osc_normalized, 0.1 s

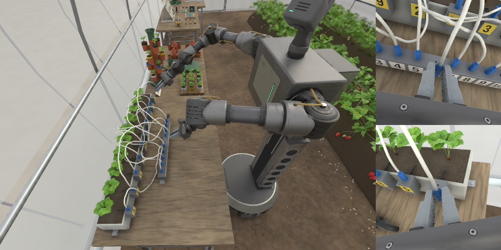R 688 -384 153, 75 33 -58, 40 -92 0, 12. L 580 6 96, 82 -2 -58, -3 -100 0, 12. Base. Camera 474 627 884, 1 -66 -75, -100 3 -4

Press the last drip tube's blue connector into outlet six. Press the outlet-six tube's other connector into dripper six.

[0.000, 0.002, -0.003, 0.000, 0.000, 0.000, 1.00, 0.000, 0.000, -0.005, 0.000, 0.000, 0.000, 1.00, 0.000, 0.000, 0.000]
